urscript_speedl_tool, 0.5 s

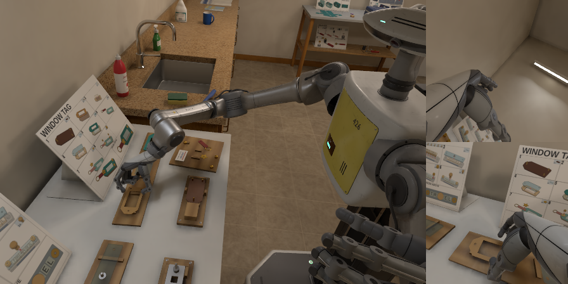R -219 720 671, -3 90 -44, -100 0 7, 32, tips 14 17 124, 16 84 126, 7 47 80, -11 44 71. L 169 274 213, -80 -4 61, 55 37 75, 104, tips 9 10 133, 25 -112 135, 7 -113 135, -11 -113 131. Base. Camera 765, 4 59 80, 100 -6 0

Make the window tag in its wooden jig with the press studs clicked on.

speedl(in_tool([-0.004, 0.005, 0.049, -0.01, 0.05, -0.03]), a=5) # right
rq_move(175) # right
set_thumb([0.000, 0.000, 0.000]) # right
set_index([0.000, 0.000, 0.000]) # right
set_middle([0.000, 0.000, 0.000]) # right
set_ring([0.000, 0.000, 0.000]) # right
speedl(in_tool([0.000, 0.000, 0.000, 0.00, 0.00, 0.00]), a=5) # left
rq_move(0) # left
set_thumb([0.000, 0.000, 0.000]) # left
set_index([0.000, 0.000, 0.000]) # left
set_middle([0.000, 0.000, 0.000]) # left
set_ring([0.000, 0.000, 0.000]) # left
set_base([0.000, 0.000, 0.000])
